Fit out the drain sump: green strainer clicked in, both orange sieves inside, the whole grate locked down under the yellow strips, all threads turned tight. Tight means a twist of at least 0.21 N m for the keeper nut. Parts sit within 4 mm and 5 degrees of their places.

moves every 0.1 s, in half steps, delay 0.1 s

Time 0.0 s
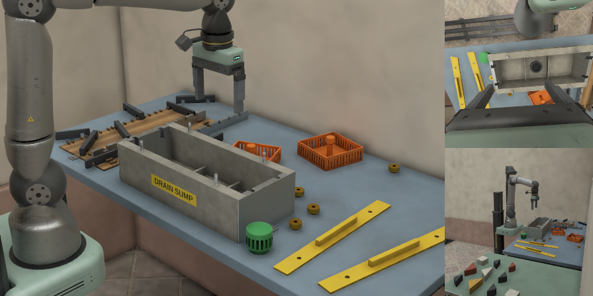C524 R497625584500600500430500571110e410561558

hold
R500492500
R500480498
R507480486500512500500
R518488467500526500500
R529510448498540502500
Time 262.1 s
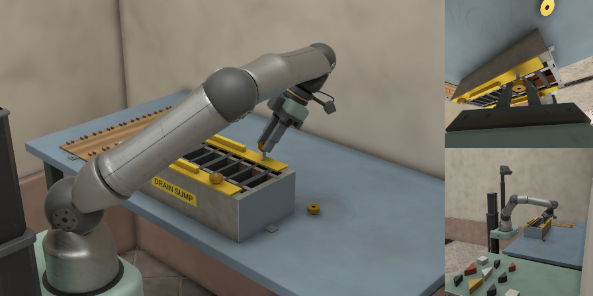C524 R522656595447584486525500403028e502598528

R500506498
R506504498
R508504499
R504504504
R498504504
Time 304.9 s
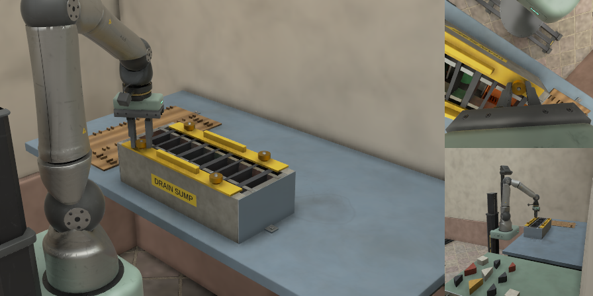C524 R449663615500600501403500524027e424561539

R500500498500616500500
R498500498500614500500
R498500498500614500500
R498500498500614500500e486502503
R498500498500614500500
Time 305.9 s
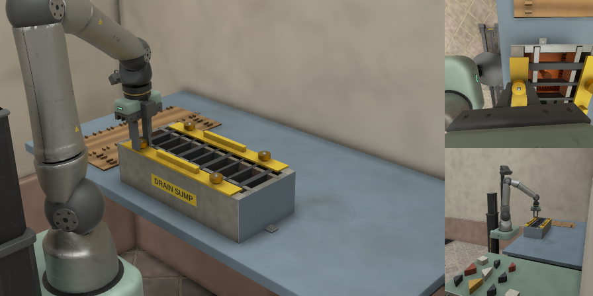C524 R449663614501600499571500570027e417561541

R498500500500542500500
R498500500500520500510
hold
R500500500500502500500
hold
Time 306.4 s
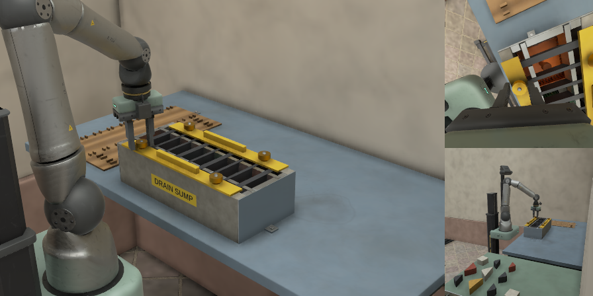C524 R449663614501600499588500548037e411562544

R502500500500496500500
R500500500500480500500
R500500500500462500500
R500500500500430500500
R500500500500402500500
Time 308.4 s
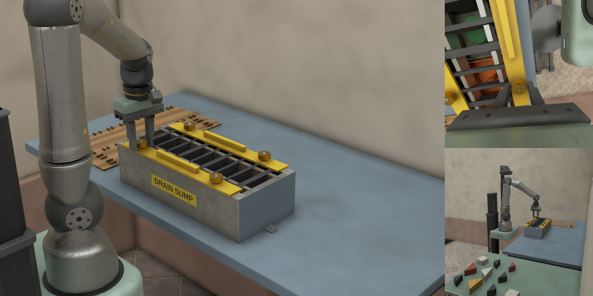C524 R449663615499600500430499428037e425561539

R500500500500386498500
R500500500500390500500
R500500500500396500500
R500498500500412500500
R500500500500432500500
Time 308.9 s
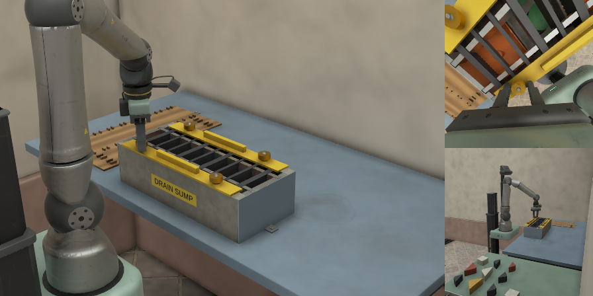C524 R449663614500600499525499403037e426561539

R500500500500456500500
R500500500500478500463
hold
hold
hold
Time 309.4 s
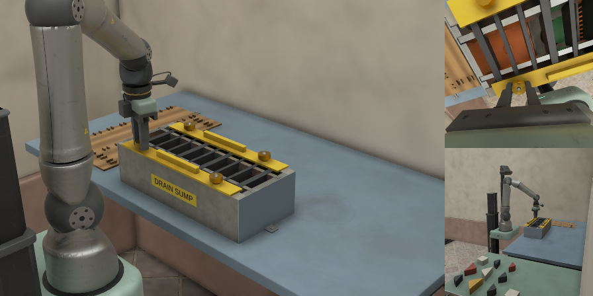C524 R449663614500600499551499414027e426561539

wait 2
R500500500500518500500
R500500500500540500500
R500500500500570500500
R500500500500598500500
R500500500500610500500
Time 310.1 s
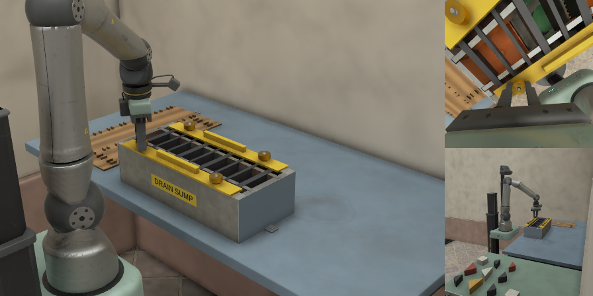C524 R449663615499600499513499401027e426561539

R500500498500612500500
R500500498500614500500
R500500498500614500500e488500501
R500500498500614500500
R500500498500614500500
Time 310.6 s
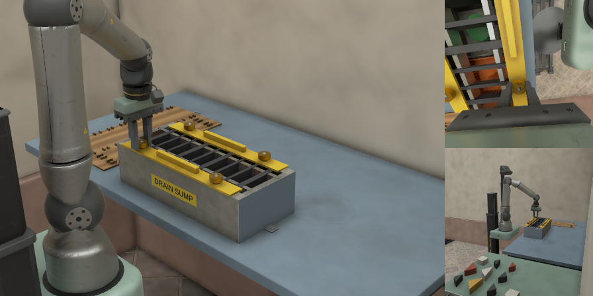C524 R449663615499600500419499441027e425561539

R500500498500612500500
R500500498500614500500
R500500498500614500500
R498500498500614500500
R498500498500614500500
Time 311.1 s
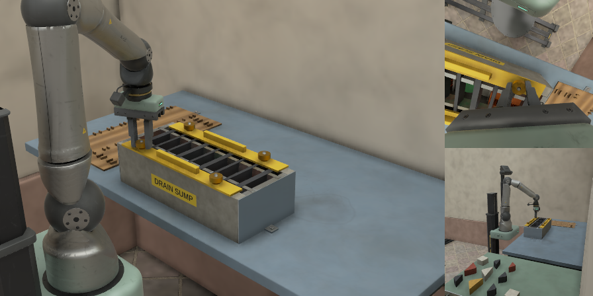C524 R449663615500600501410499543027e424561539

R498500498500614500500e486500503
R498500498500612500500
R498500498500614500500
R498500498500614500500
R498500498500612500500
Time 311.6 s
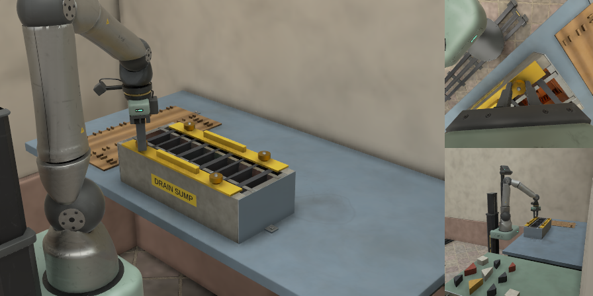C524 R449663615501600501496499600027e422561539

R498500498500614500500e484502505
R498500498500614500500
R498500500500610500500e469504512
R498500500500604500500
R498500500500588500500
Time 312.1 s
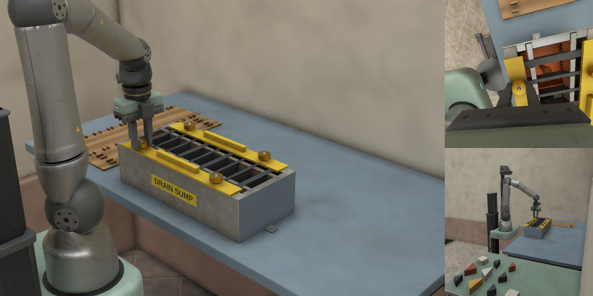C524 R449663614501600500585499552027e418561541

R498500500500568500500
R498500500500542500500
R498500500500520500510
hold
R500500500500498500500
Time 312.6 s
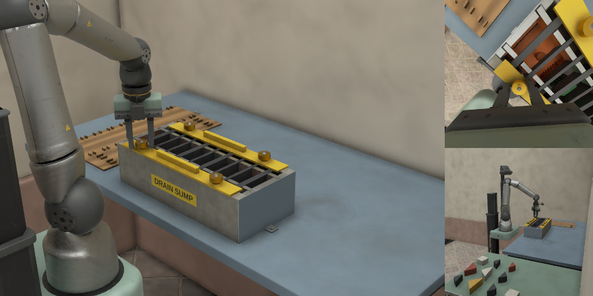C524 R449663614501600499600499509037e408563545

R502500500500482500500
R500500500500460500500
R500500500500428500500
R500500500500402500500
R500500500500390500500
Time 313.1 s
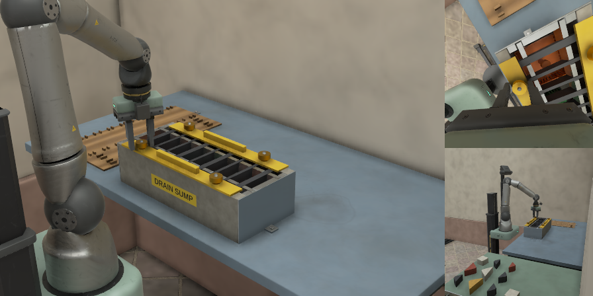C524 R449663614501600500587499549037e414562542

R500500500500386500500
R500500500500386500500
R500500500500388500500
R500500500500388500500
R500500500500386500500
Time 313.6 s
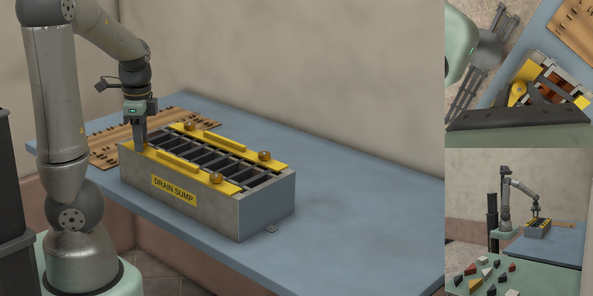C524 R449663614501600501499499600037e422561539

R500500500500386500500
R500500500500386500500
R500500500500386500500
R500500500500386500500
R500500500500386500500
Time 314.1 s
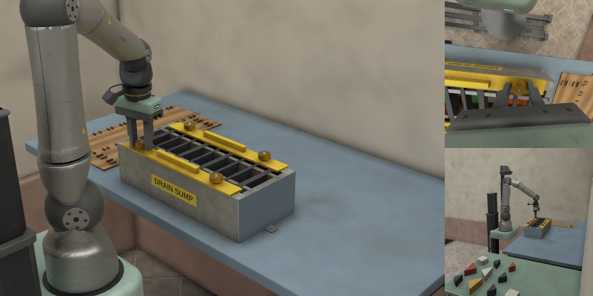C524 R449663614500600501411499546037e424561539

R500500500500386500500
R500500500500386500500
R500500500500386500500
R500500500500386500500
R500500498500388500500
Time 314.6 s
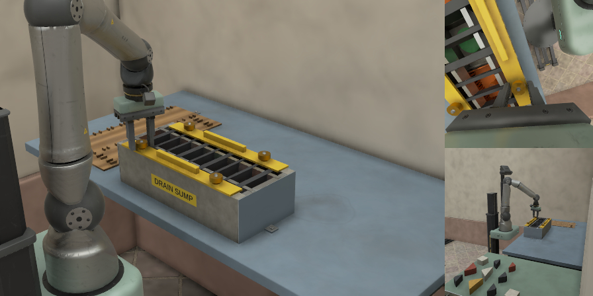C524 R449663614499600500418499443037e426561539

R500500498500390500500
R500500500502394500500
R500500500502412500500
R498500500500432500500
R500500500500458500500
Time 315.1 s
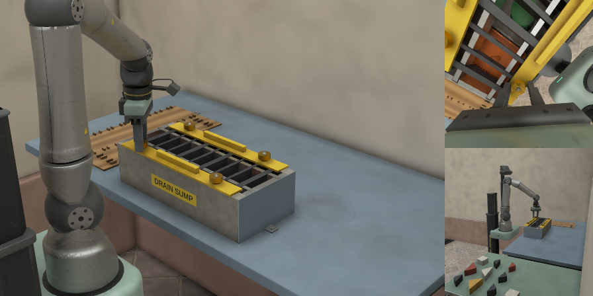C524 R449663614499600500498500400037e426561539

R500500500500480500463
hold
R500500500
hold
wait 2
R500500498500518500500
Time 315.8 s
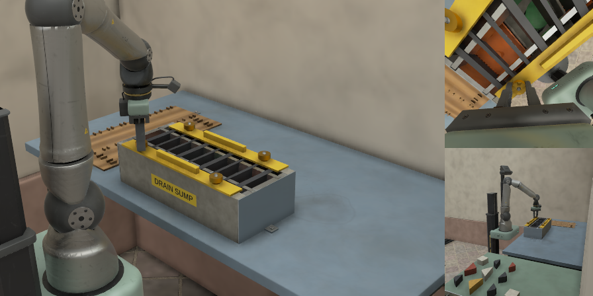C524 R449663615499600500512500401027e426561539

R500500498500540500500
R500500498500570500500
R500500498500598500500
R500500498500610500500
R500500498500614500500
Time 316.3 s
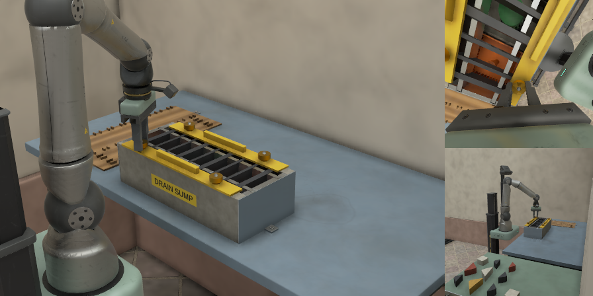C524 R449663615499600500464500407027e426561539

R500500498500616500500
R500500496500616500500e488500501
R500500496500614500500
R500500496500614500500
R498500496500614500500
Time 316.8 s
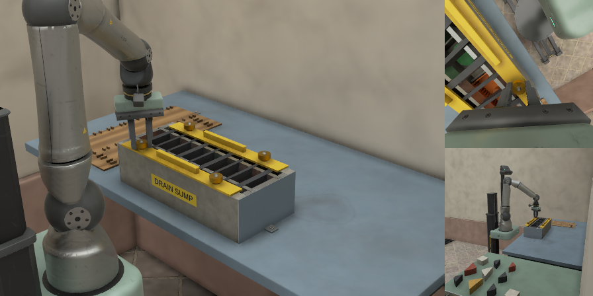C524 R449663615500600501401500487027e425561539

R498500496500616500500
R498500496500614502500
R498500496500614502500e488502503
R498500496500616502500
R498500496500616502500
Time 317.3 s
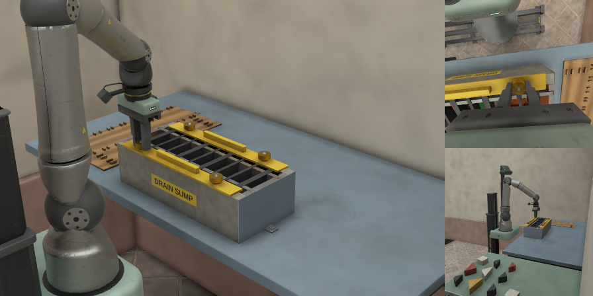C524 R449663615501600501441500581027e423561539

R496500498500614502500
R496500498500614502500
R496500498500614502500e486502505
R496500498500614500500
R496500498500614500500
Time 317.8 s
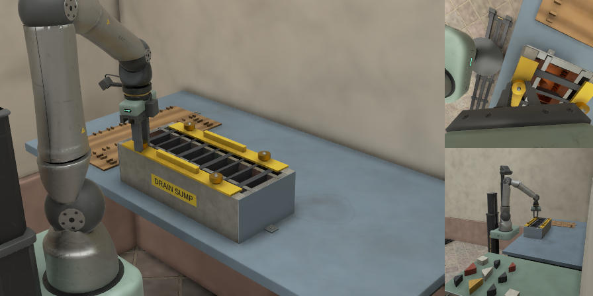C524 R449663614501600500542500591027e422561540

R496500500502606500500
R498500500502576500500
R498500500500548500500
R498500500500526500500
hold
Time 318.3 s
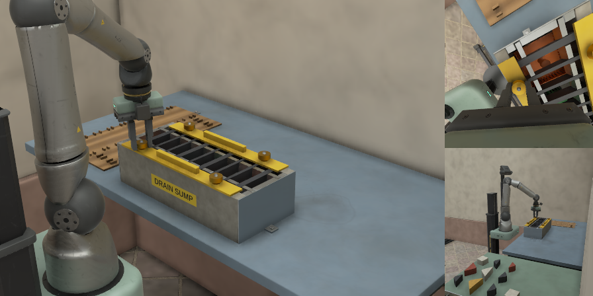C524 R449663614501600499594499535027e419561541

hold
R498500500500506500515
hold
hold
hold
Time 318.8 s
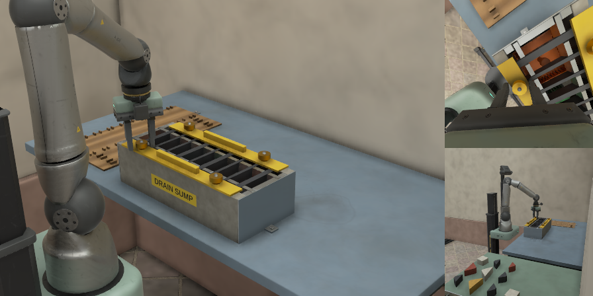C524 R449663614501600499595499532042e418561541

R502494500
R500482500
R500458500500494500500
R500428500500480500500
R500408500500462500540
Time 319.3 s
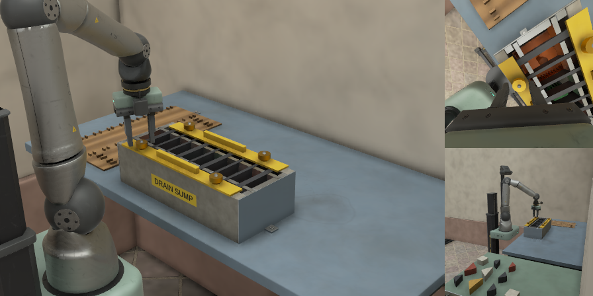C524 R449659614501600499595499532042e413562541

R498402500500442500540
R500420500500428500540
R500450500498424500540
R502474500498424500540
R502490500500426500538
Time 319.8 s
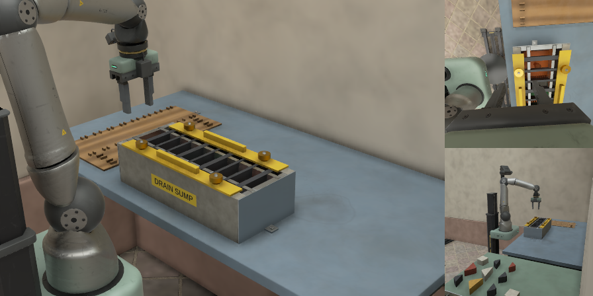C524 R449637614501600500564499577072e407562535

R500500500500440500500
R500502500498462500500
R500500500498480500500
R500500500
hold
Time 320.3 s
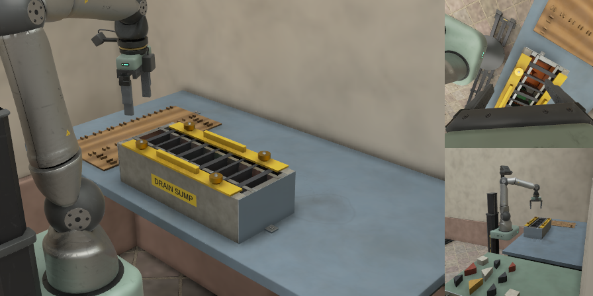C524 R449636614501600500522500598110e410562534

hold
hold
hold
hold
hold
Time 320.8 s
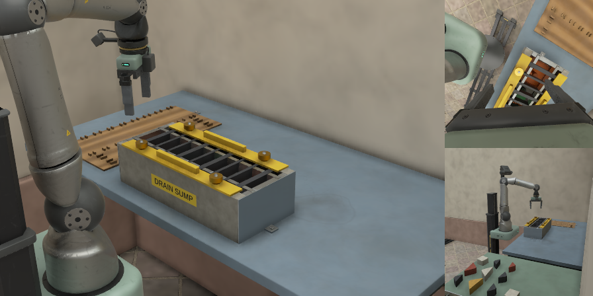C524 R449636614501600500521500598110e410562534

hold
hold
hold
hold
hold
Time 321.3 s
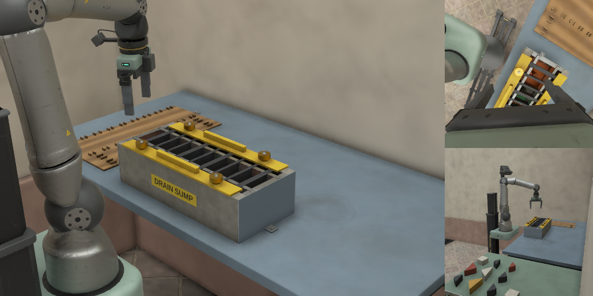C524 R449636614501600500522500598110e410562534

done
